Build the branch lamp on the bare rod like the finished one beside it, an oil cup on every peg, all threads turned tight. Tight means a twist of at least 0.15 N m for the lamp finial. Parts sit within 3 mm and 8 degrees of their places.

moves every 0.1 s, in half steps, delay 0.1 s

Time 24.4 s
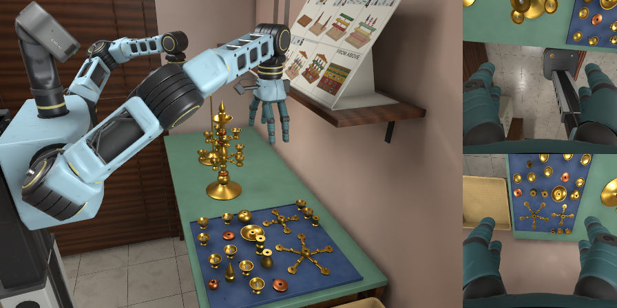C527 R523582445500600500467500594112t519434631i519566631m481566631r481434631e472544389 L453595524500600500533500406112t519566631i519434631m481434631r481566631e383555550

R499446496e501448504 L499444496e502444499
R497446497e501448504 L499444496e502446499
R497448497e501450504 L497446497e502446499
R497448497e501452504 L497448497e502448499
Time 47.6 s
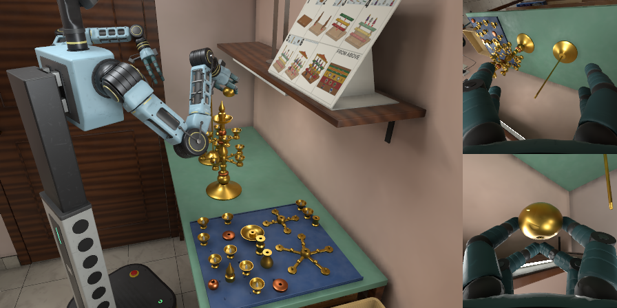C527 R497590576542563565416501554046t519470631i519532631m481505625r481494625e465614491 L411593631541581457492550586112t519566631i519434631m481434631r481566631e315551632

R453500636490490508500e497458616
R450506635486498509500e485454618 L499498496
R440514628486504509500
R429522621484508510500
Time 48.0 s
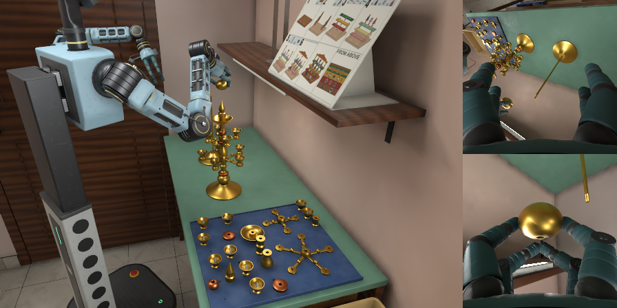C527 R489590599535568564412501548046t519470631i519532631m481505625r481494625e466607511 L411593631541581457492550586112t519566631i519434631m481434631r481566631e315551632

R431530605488510508500
R440534587491508505500
R460534559497506503500
R475532532
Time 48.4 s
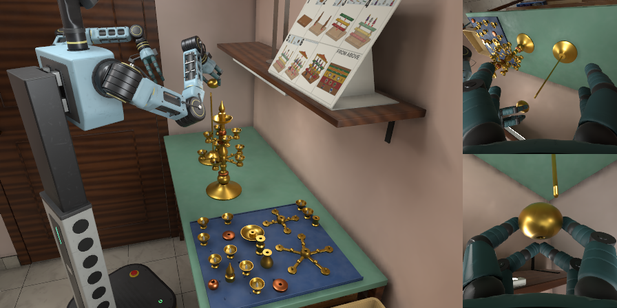C527 R478594619536575556415501553046t519470631i519532631m481505625r481494625e460600527 L411593631541581457492550586112t519566631i519434631m481434631r481566631e315551632

R490522512
hold
Rt500524493i500463485m500491495
hold
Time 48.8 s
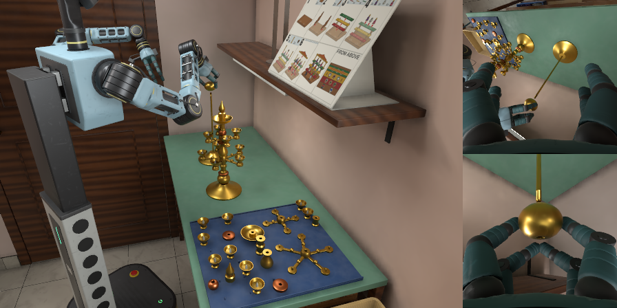C527 R476599623536575555416501554046t519470631i519532631m481505625r481494625e457600529 L411593631541581457492550586112t519566631i519434631m481434631r481566631e315551632

hold
hold
hold
R502498493
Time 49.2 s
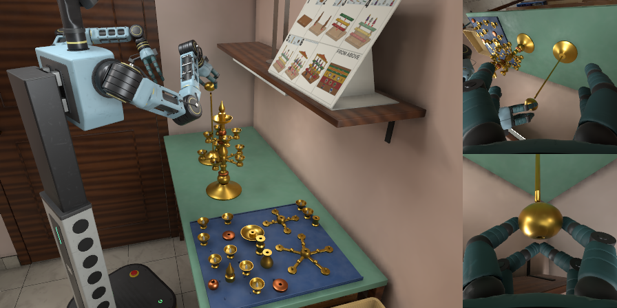C527 R475599624536575555416500554046t519470631i519532631m481505625r481494625e457600529 L411593631541581457492550586112t519566631i519434631m481434631r481566631e315551632

hold
R502498493
hold
hold
hold
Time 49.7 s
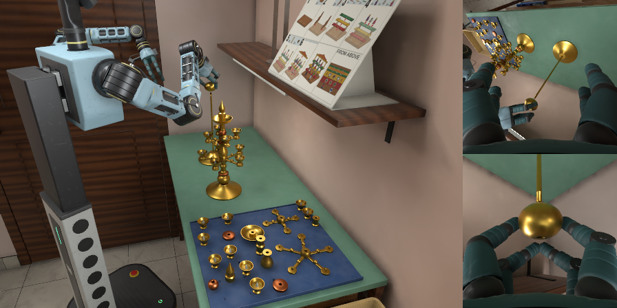C527 R476599623536575555416500554046t519470631i519532631m481505625r481494625e457600529 L411593631541581457492550586112t519566631i519434631m481434631r481566631e315551632

R501500496
R501504496
R501508496
R500510494
R500512494
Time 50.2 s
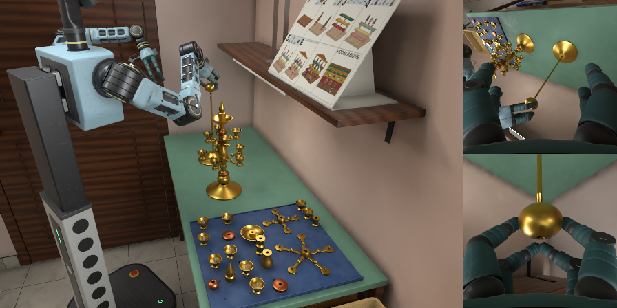C527 R476600623536575555416500554046t519470631i519532631m481505625r481494625e457601528 L411593631541581457492550586112t519566631i519434631m481434631r481566631e315551632

R501512496
R501512496
R499510496
R499510496
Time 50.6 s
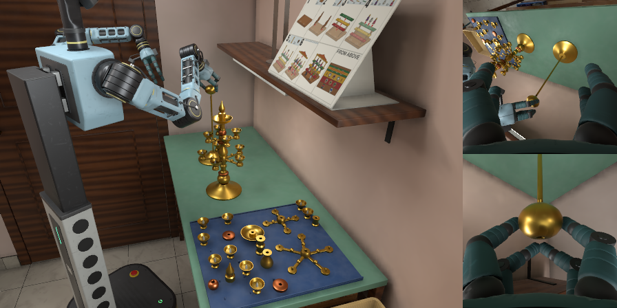C527 R476603623536575555416500554046t519470631i519532631m481505625r481494625e457602527 L411593631541581457492550586112t519566631i519434631m481434631r481566631e315551632

R499506496
hold
hold
hold
R499516496
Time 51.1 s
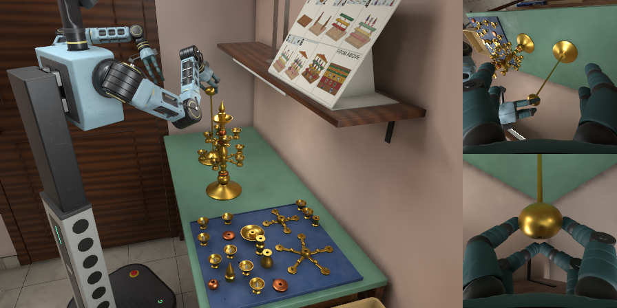C527 R476604623536575555416500554046t519470631i519532631m481505625r481494625e457603527 L411593631541581457492550586112t519566631i519434631m481434631r481566631e315551632

R499534496
R499562496
R499580496
R499600498
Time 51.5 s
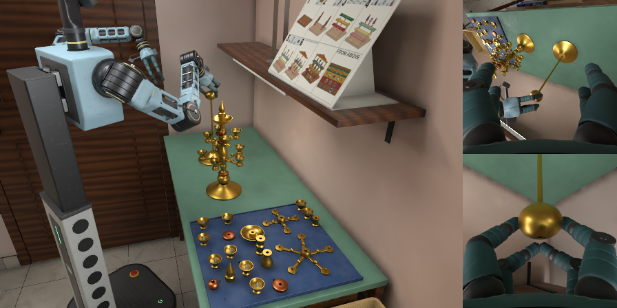C527 R476611623536575555416501554046t519470631i519532631m481505625r481494625e456605525 L411593631541581457492550586112t519566631i519434631m481434631r481566631e315551632

R499612498
R499620496
R501624496
R499624496
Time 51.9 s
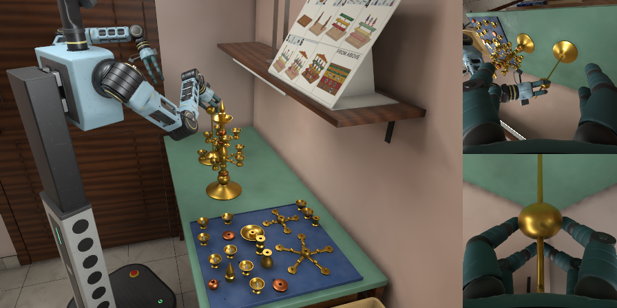C527 R476630623536575555416501554046t519470631i519532631m481505625r481494625e454611520 L411593631541581457492550586112t519566631i519434631m481434631r481566631e315551632

R499624498
R499624496
R499624498
R499620496
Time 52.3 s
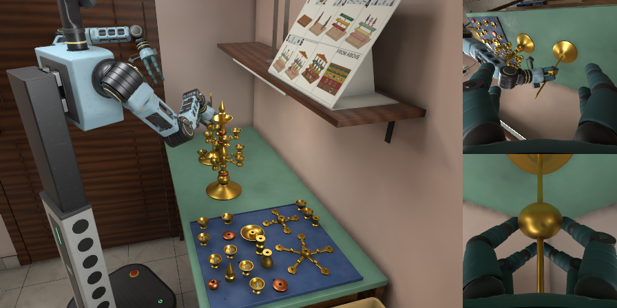C527 R476652623536575555416501554046t519470631i519532631m481505625r481494625e450616516 L411593631541581457492550586112t519566631i519434631m481434631r481566631e315551632

R499614496
R499600496
R501584496
R499558496
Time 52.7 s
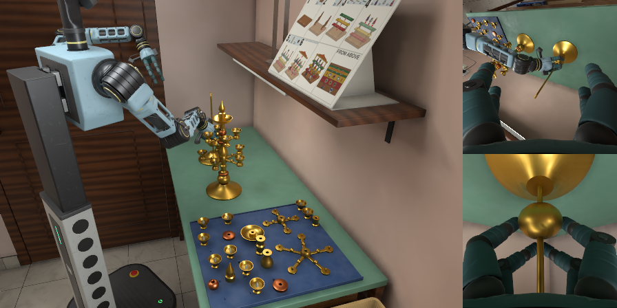C527 R476672623536575555416500554046t519470631i519532631m481505625r481494625e447618517 L411593631541581457492550586112t519566631i519434631m481434631r481566631e315551632

R499540496
R499518496
hold
R501500496
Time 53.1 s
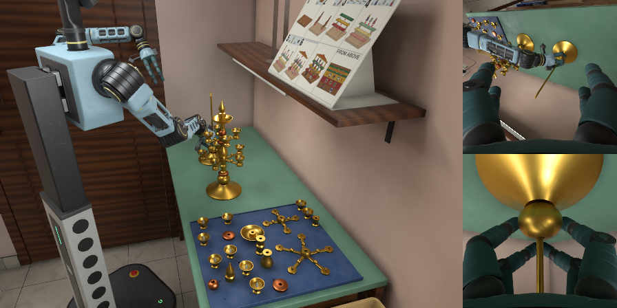C527 R476679623536575556416500554046t519470631i519532631m481505625r481494625e445617519 L411593631541581457492550586112t519566631i519434631m481434631r481566631e315551632

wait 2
R499500498500502500500t500512498i501480495m500496498r500505498
R499500498500504500500t501500500i500501500m500499500r500499500
R499500498500506500500t500498500i500502500m500502500r500498500
R501500497500506500500t500496500i500504500m500504500r500496500
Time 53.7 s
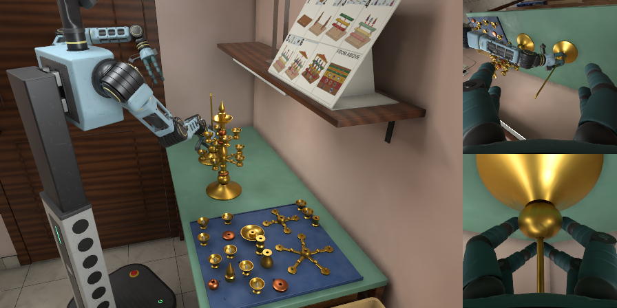C527 R476679623536575555416500554047t519469631i519532631m481506625r481494625e444617519 L411593631541581457492550586112t519566631i519434631m481434631r481566631e315551632

R501500497500506500500t500490500i500509500m500518503r500483503
R498496494t500482499i500518499m500532505r500470505
R488490479500504500500t500489500i500513500m500531505r500470505
R475480460t500497500i500504500m500523503r500477503
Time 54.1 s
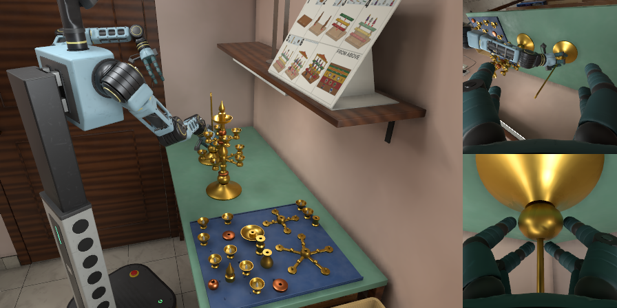C527 R476679623538575554418500557059t519462631i519538631m481514627r481485627e444617520 L411593631541581457492550586112t519566631i519434631m481434631r481566631e315551632

R461464438m500513501
R453450421i500496500r500493500e494542413
R461430416500502500500m500504500
R480414420499504503500r500498500
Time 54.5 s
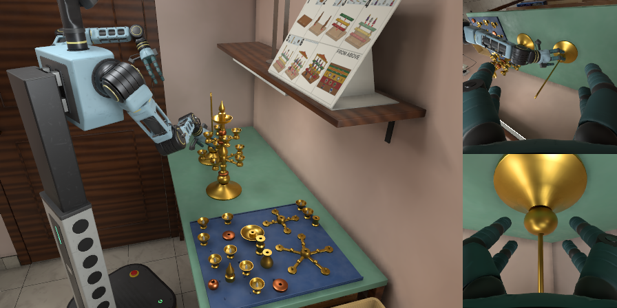C527 R470674615538576553419501558074t519456631i519546631m481542631r481458631e444623509 L411593631541581457492550586112t519566631i519434631m481434631r481566631e315551632

R507398430497506503500
R531386438495508504500
R549380448494508502500
R560378455494508502500
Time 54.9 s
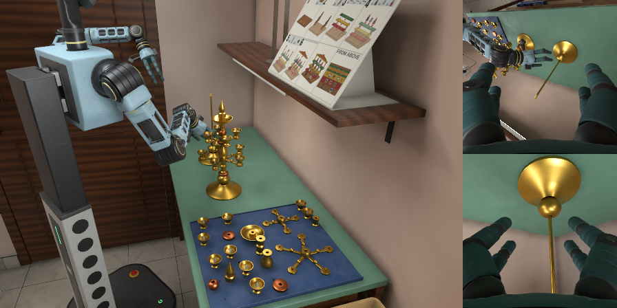C527 R469658602539577551420500560072t519456631i519544631m481544631r481456631e446625498 L411593631541581457492550586112t519566631i519434631m481434631r481566631e315551632

R564378460496508501500
R564376460498508501500
R560374455500506500500
R556374448502506499500
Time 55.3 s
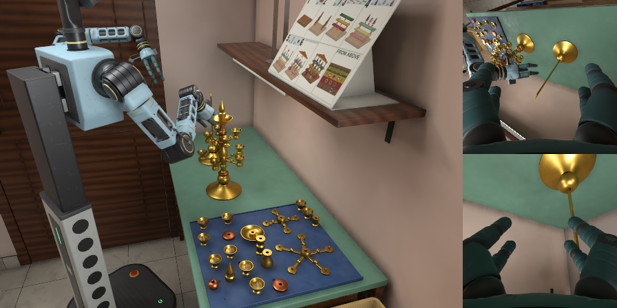C527 R479638595540578548423500564072t519456631i519544631m481544631r481456631e453622497 L411593631541581457492550586112t519566631i519434631m481434631r481566631e315551632

R549376440505504496500
R544378433506504494500
R543386423508502493500e533480480
R546394414508504493500
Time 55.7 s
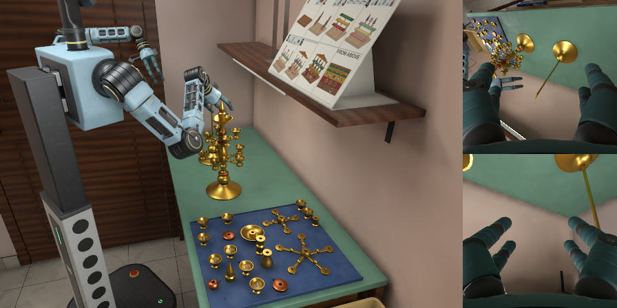C527 R488617586542577548425500566072t519456631i519544631m481544631r481456631e461617495 L411593631541581457492550586112t519566631i519434631m481434631r481566631e315551632

R555410406506508494500
R569428401504512494500
R583452398503516497500
R592474395501518497500e511490441
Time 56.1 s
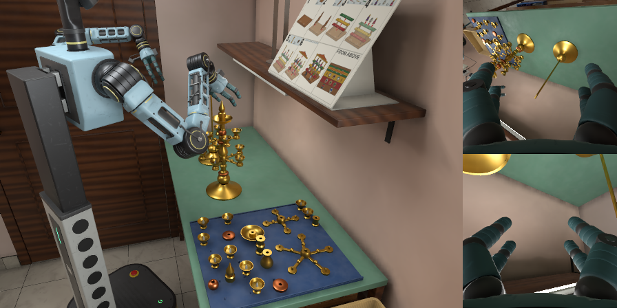C527 R497601571547573550427500568072t519456631i519544631m481544631r481456631e466614489 L411593631541581457492550586112t519566631i519434631m481434631r481566631e315551632

R593496392500520500500
R588516390498520501500
R574536386498516501500
R558552384498512501500e454518414
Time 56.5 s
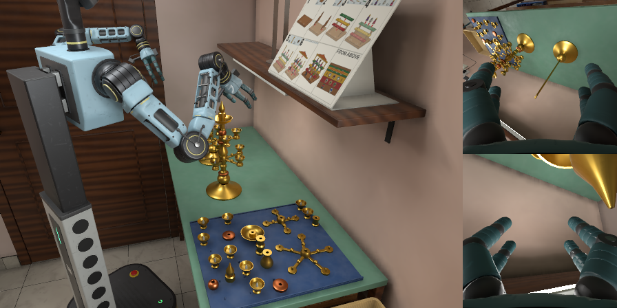C527 R512599553552573545434499576072t519456631i519544631m481544631r481456631e466614478 L411593631541581457492550586112t519566631i519434631m481434631r481566631e315551632

R537566383498508501500e433526414
R518578383e410532415
R499586386499502498500e392532418
R487590386499500498500e378528425
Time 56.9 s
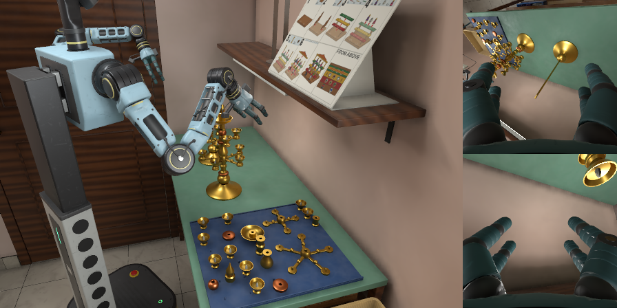C527 R520609534553573543438499578072t519456631i519544631m481544631r481456631e456618463 L411593630541581457492550586112t519566631i519434631m481434631r481566631e315551632

R475592390501498496500
R468592393
R462592393501498496500
R456592395
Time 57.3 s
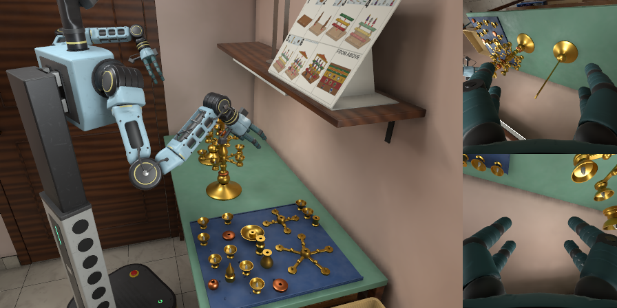C527 R517625516554572544437500578072t519456631i519544631m481544631r481456631e433622451 L411593630541581457492550586112t519566631i519434631m481434631r481566631e315551632

R453592398501498497500e368480471
R449592399e376474481
R446592402501500497500e387468487
R444590403e397462490
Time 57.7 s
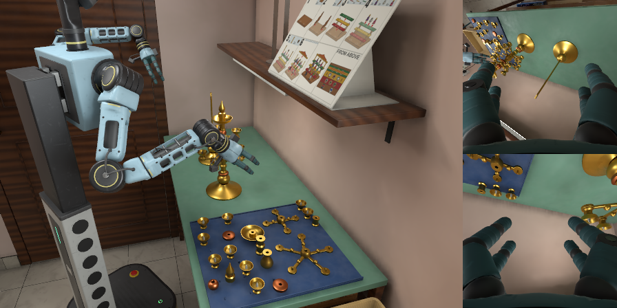C527 R509640498554571546436500577072t519456631i519544631m481544631r481456631e410619445 L411593630541581457492550586112t519566631i519434631m481434631r481566631e315551632

R442590404501502497500e411460494
R442592404e423462498
R443594406501504497500
R444594409501506497500
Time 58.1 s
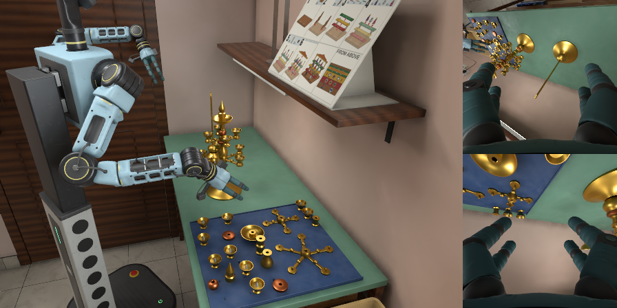C527 R499656482555569546436500577072t519456631i519544631m481544631r481456631e394612444 L411593631541581457492550586112t519566631i519434631m481434631r481566631e315551632

R449594418
R458590430501506497500
R474578452
R489560474500504500500
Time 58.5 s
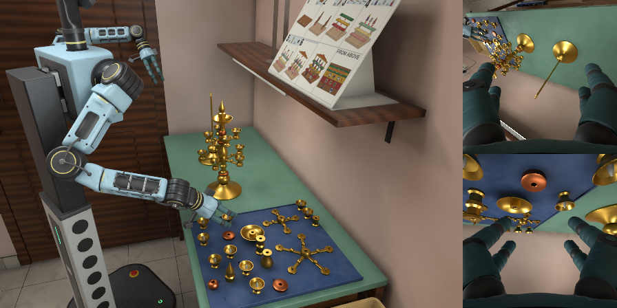C527 R490672468558568545438500579072t519456631i519544631m481544631r481456631e387609445 L411593630541581457492550586112t519566631i519434631m481434631r481566631e315551632

R499536490
hold
hold
hold
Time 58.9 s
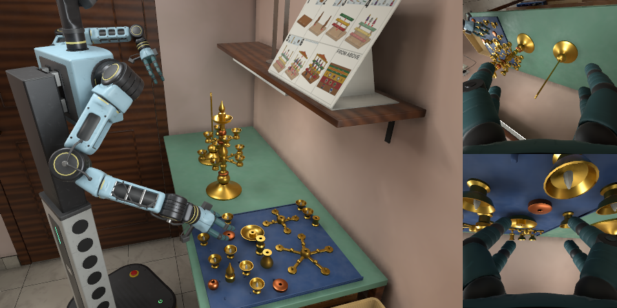C527 R489680465558568545439500580072t519456631i519544631m481544631r481456631e388611446 L411593630541581457492550586112t519566631i519434631m481434631r481566631e315551632

hold
hold
R500500500
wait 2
R506508506t500505500i500495500m500495500r500505500
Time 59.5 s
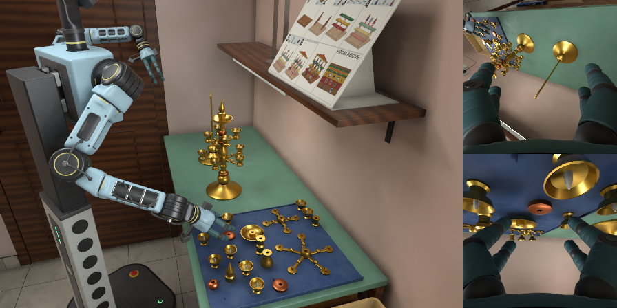C527 R489680465558568544439500580072t519456631i519544631m481544631r481456631e388611446 L411593630541581457492550586112t519566631i519434631m481434631r481566631e315551632

R515518514
R524528519t500505500i500495500m500495500r500505500
R529534522t500505500i500495500m500495500r500505500
R529532522i500494500m500494500r500506500
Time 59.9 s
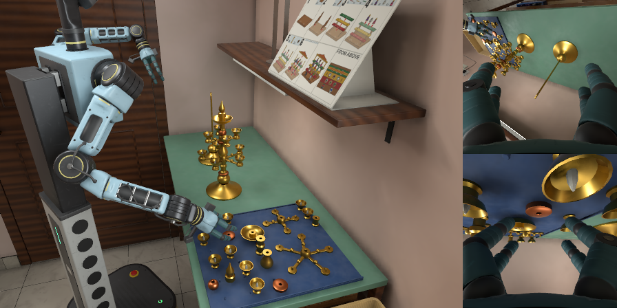C527 R492683468558568545439500580063t519461631i519540631m481539631r481460631e390613447 L411593630541581457492550586112t519566631i519434631m481434631r481566631e315551632

R526530520t500510499i500485498m500484498r500516498
R521524516t500503500i500495500m500495500r500505500
R514518510t500499500i500501500m500502500r500498500
R508510506i500506501
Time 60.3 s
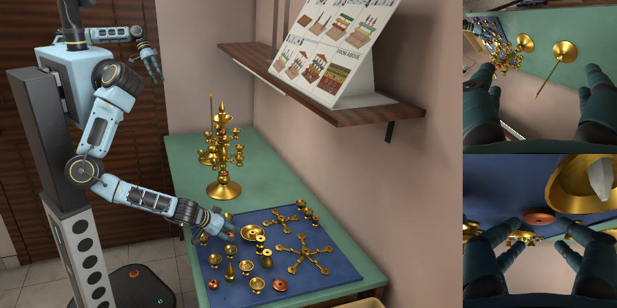C527 R497688471558568545439500580046t519468631i519530630m481530630r481470630e396616448 L411593631541581457492550586112t519566631i519434631m481434631r481566631e315551632

hold
hold
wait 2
R497504497t500512500i500488500m500488500r500512500
R497508497503498501500
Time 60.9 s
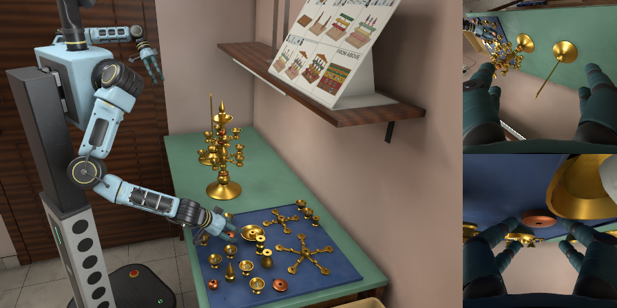C527 R497689472558568544439500580055t519464631i519536631m481536631r481464631e397617449 L411593631541581457492550586112t519566631i519434631m481434631r481566631e315551632

R497508497503496501500t500512500i500488500m500488500r500512500
R497510497t500506500i500487499m500488500r500512500
R499510496500496500500t500501500i500493499m500495500r500505500
Rt500504499i500493498m500497499r500503499
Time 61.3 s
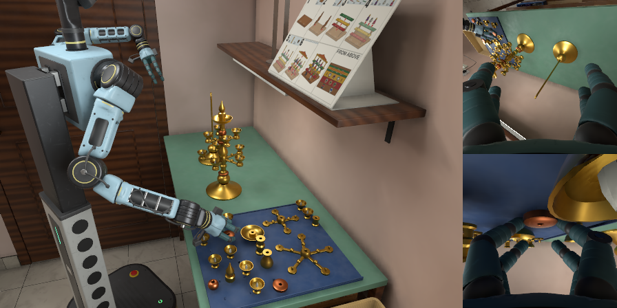C527 R497689472558568546438499579038t518474631i519528632m481523631r481477631e398617448 L410593631541581457492550586112t519566631i519434631m481434631r481566631e315551632

Rt500508498i500489497m500494498r500506498
Rt500510497i500486496m500492496r500508496
R499510496498498501500
Rt501510498i500483496m500493498r500507498
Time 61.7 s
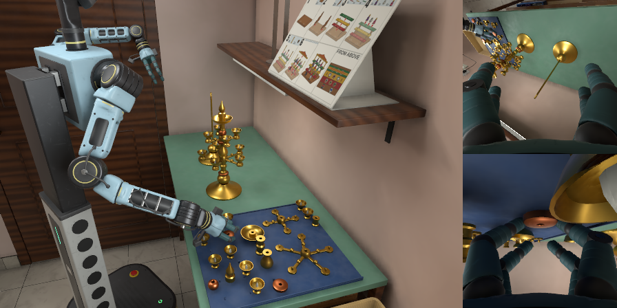C527 R497689472557567547438499578036t518475631i519527631m481517629r481483629e398617448 L410593631541581457492550586112t519566631i519434631m481434631r481566631e315551632

R499508496498498501500m500496499r500504499
hold
R499506496t500511497i500481495m500497499r500503499
R499488496t500512497i500479494m500496498r500504498
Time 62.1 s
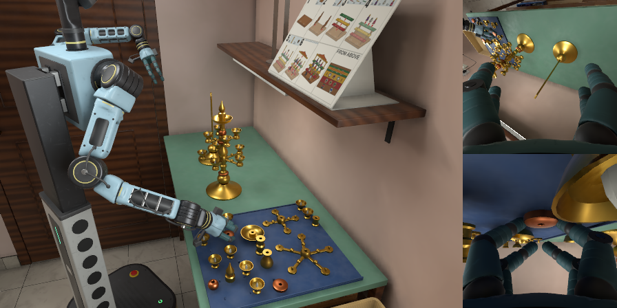C527 R497689472557568547437499578036t518476631i519527631m481511627r481489627e398617448 L411593631541581457492550586112t519566631i519434631m481434631r481566631e315551632

R500464500i500478494m500496499r500504499e485490495
R505430513m500497499r500503499e479484488
R509404531500500500500t500509498i500484496m500503502r500497502e481482488
R514390550t500508498i500486497m500506502r500494502e488486490
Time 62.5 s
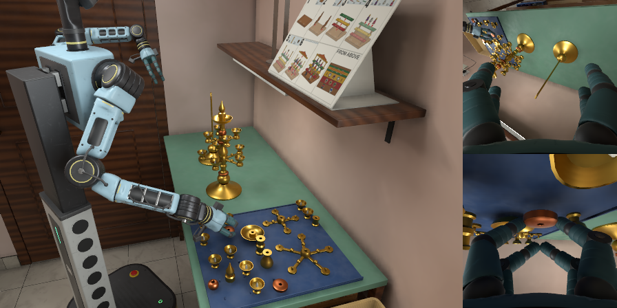C527 R498683473556568546437499578035t518475631i519527631m481507626r481493626e396616447 L411593630541581457492550586112t519566631i519434631m481434631r481566631e315551632

R520388567498500501500t500509498i500484496m500504501r500496501e499496496
R524392579t500511498i500482496m500500499r500500499e512508504
R528396584499498503500t500512497i500480495m500496499r500504499e527518510
R530398585t500513496i500479493m500494498r500506498
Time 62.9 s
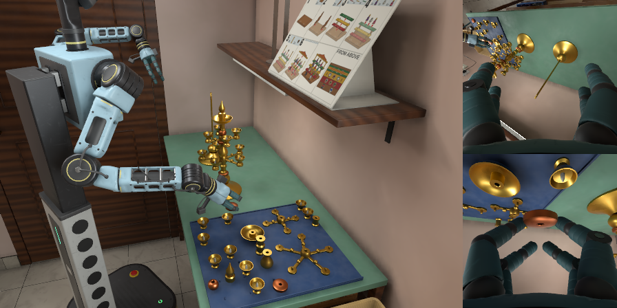C527 R501664484556569545437500578035t518475631i519527631m481511627r481489627e395615446 L411593631541581457492550586112t519566631i519434631m481434631r481566631e315551632

R531400587499498503500r500504499
R531400587499498503500m500498499
R531400587497498503500e589534517
R531400587497496503500e605530522
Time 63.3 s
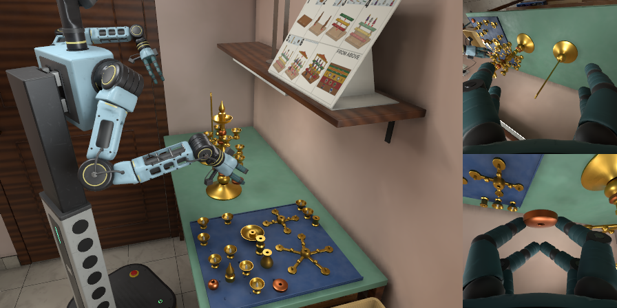C527 R507647499554571545436500577035t518476631i519527631m481507626r481493626e404619448 L411593631541581457492550586112t519566631i519434631m481434631r481566631e315551632

R532400589497496503500e620524527
R532400589497494503500e630514530
R531400587498494505500
R529400587499494504500
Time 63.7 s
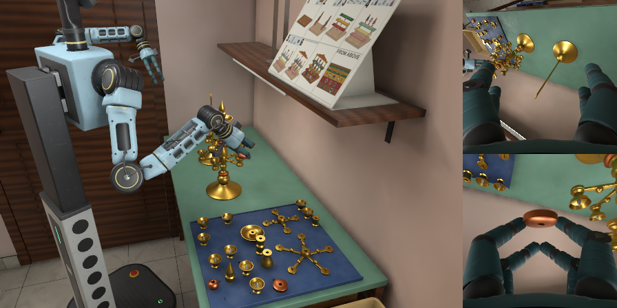C527 R511632513552573544435500576035t518476631i519527631m481507626r481493626e423624452 L411593631541581457492550586112t519566631i519434631m481434631r481566631e315551632

R525400589499494503500
R520402591498494501500
R514404593e623464571
R503406597e605464579
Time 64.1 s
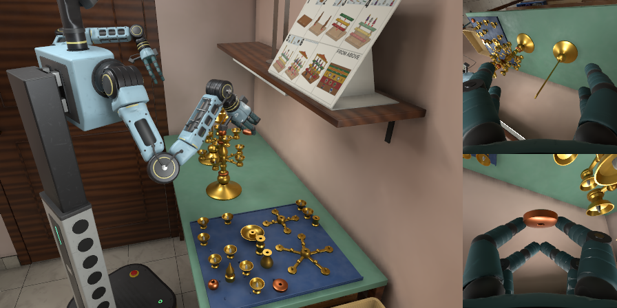C527 R517614530549575545432500574035t518476631i519527631m481507626r481493626e447621459 L411593630541581457492550586112t519566631i519434631m481434631r481566631e315551632

R487412600504498499500e586464586
R468424605507500495500e562472584
R449438606510502492500e540482581
R432456607511500490500e519492578
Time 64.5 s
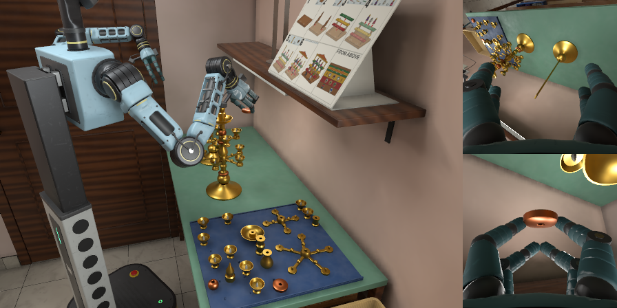C527 R515600547550574545433500574035t518476631i519527631m481507626r481493626e464615473 L411593631541581457492550586112t519566631i519434631m481434631r481566631e315551632

R421470607513498489500e505500575
R418482610511492490500e498502573
R421488611510488492500e495502574
R425492612506482494500e493496577
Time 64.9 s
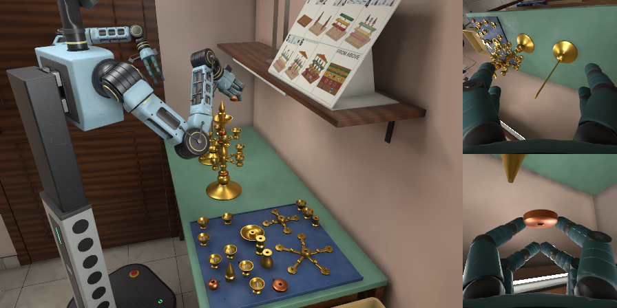C527 R503595566554568550432500573035t518476631i519527631m481507626r481493626e466614486 L411593631541581457492550586112t519566631i519434631m481434631r481566631e315551632

R428494613505480496500e490492580
R428494613502478499500e487488583
R429494615501478502500
R431496616499478503500
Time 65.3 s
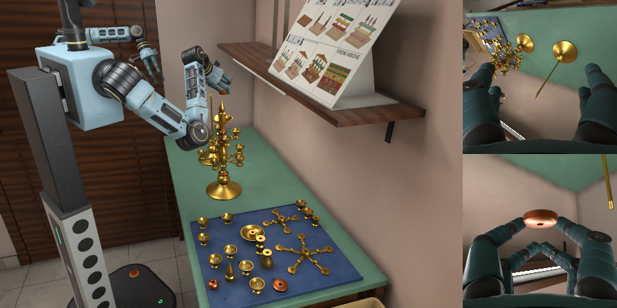C527 R491594586550566556425501566035t518476631i519527631m481507626r481493626e465612500 L411593631541581457492550586112t519566631i519434631m481434631r481566631e315551632

R436502618499478503500
R443510618499482503500
R448520616499484503500
R461528603
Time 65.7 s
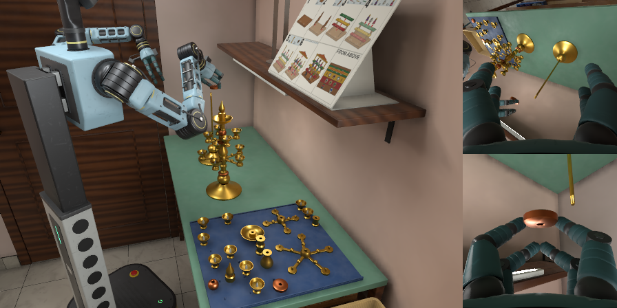C527 R481594607543567560418501557035t518476631i519527631m481507626r481493626e463608515 L411593631541581457492550586112t519566631i519434631m481434631r481566631e315551632

R471532585501492502500
R482532557501496502500
R491528533
R496520512
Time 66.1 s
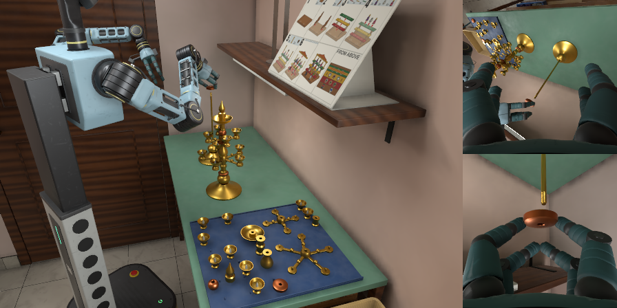C527 R476600622540568561416501554035t518476631i519527631m481507626r481493626e458604524 L411593631541581457492550586112t519566631i519434631m481434631r481566631e315551632

hold
hold
hold
hold
hold
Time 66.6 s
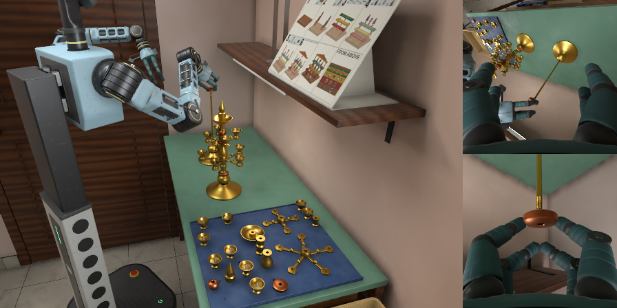C527 R476602623540568562416500554035t518476631i519527631m481507626r481493626e457605524 L411593631541581457492550586112t519566631i519434631m481434631r481566631e315551632

hold
R501496496i499479494
Ri499479494
Ri499479494
R501498496i499479494
Ri499479494
Ri499479494
Ri499479494
R500502494i499479494
R500508494i499478494
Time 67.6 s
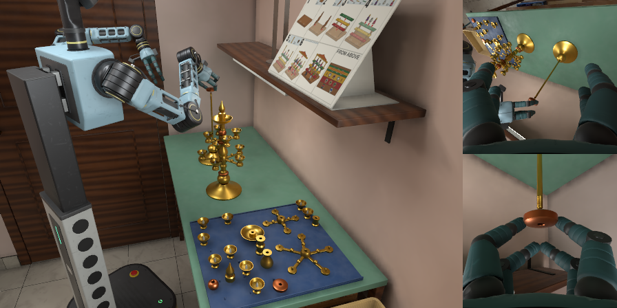C527 R476602623540568562416500554035t518476631i519527631m481507626r481493626e458605524 L411593631541581457492550586112t519566631i519434631m481434631r481566631e315551632

R500512494i499478494
R498512494i499478494
R499512496i499478493
R499512496i499478493
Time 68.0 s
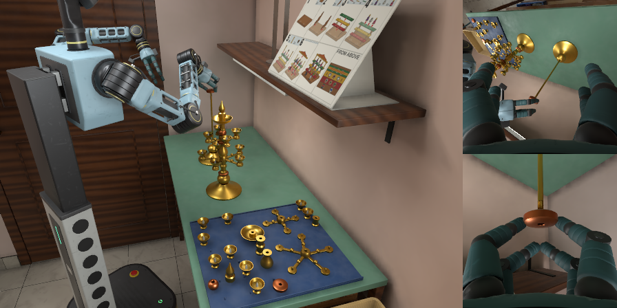C527 R476603623540568562416500554035t518476631i519527632m481507626r481493626e457606523 L411593631541581457492550586112t519566631i519434631m481434631r481566631e315551632

R501514496i499478493
R501512496i499478493
R501510496i499478493
R499504496i498478493
